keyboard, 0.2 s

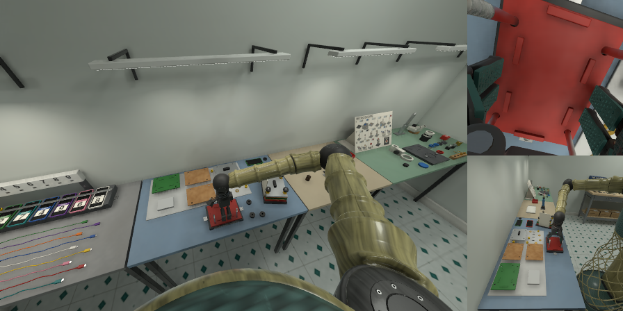R -54 786 477, 0 100 0, -29 0 96, 99. Base. Camera 830, 0 64 77, 100 0 0

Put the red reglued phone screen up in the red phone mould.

> r28
